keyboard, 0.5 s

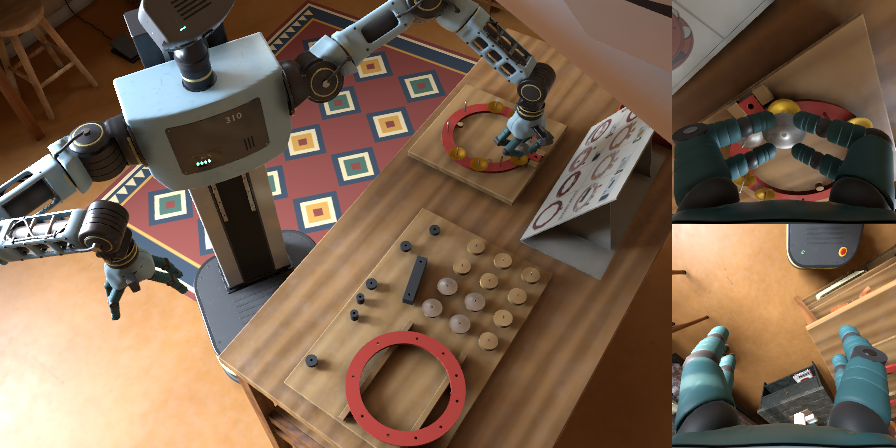R -438 1033 597, 0 100 0, 92 0 39, 112, tips 19 -66 131, 19 66 131, -19 66 131, -19 -66 131. L 367 1189 1049, 1 100 0, -94 1 -35, 15, tips 19 15 109, 19 -15 109, -19 -15 109, -19 15 109. Base. Camera 1248, -6 81 58, 100 7 0

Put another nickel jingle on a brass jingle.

L> f24 s1 x15
